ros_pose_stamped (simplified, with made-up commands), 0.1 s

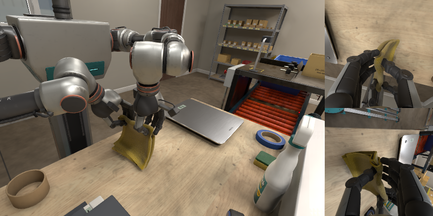R 497 -15 125, 4 64 -77, -4 77 64, 8, tips 0 -12 146, 23 12 146, 0 13 148, -23 10 147. L 602 -4 134, -11 17 -98, 5 -98 -18, 10, tips 0 13 145, 23 -7 146, 0 -14 148, -23 -9 147. Camera 912 -321 445, -56 68 -46, 74 67 8
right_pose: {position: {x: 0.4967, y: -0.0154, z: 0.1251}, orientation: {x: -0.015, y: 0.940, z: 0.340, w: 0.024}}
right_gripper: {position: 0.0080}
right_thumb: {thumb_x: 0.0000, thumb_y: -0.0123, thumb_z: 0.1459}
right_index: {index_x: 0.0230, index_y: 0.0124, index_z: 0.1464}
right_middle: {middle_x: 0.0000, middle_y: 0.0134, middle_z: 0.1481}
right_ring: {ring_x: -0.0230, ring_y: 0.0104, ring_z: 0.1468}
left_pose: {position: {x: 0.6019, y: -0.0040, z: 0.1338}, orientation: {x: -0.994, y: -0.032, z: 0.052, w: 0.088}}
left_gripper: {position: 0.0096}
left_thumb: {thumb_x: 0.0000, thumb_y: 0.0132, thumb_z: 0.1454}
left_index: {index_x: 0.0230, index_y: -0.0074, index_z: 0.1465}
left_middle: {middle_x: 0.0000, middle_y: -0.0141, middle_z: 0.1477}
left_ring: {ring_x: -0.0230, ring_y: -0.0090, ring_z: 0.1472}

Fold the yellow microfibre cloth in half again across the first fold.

right_pose: {position: {x: 0.4956, y: -0.0001, z: 0.1172}, orientation: {x: -0.011, y: 0.910, z: 0.413, w: 0.020}}
right_gripper: {position: 0.0000}
right_thumb: {thumb_x: 0.0000, thumb_y: -0.0087, thumb_z: 0.1443}
right_middle: {middle_x: 0.0000, middle_y: 0.0082, middle_z: 0.1462}
right_ring: {ring_x: -0.0230, ring_y: 0.0084, ring_z: 0.1461}
left_pose: {position: {x: 0.6013, y: 0.0113, z: 0.1279}, orientation: {x: -0.993, y: -0.032, z: 0.054, w: 0.099}}
left_gripper: {position: 0.0000}
left_thumb: {thumb_x: 0.0000, thumb_y: 0.0105, thumb_z: 0.1444}
left_index: {index_x: 0.0230, index_y: -0.0077, index_z: 0.1461}
left_middle: {middle_x: 0.0000, middle_y: -0.0105, middle_z: 0.1459}
left_ring: {ring_x: -0.0230, ring_y: -0.0071, ring_z: 0.1464}
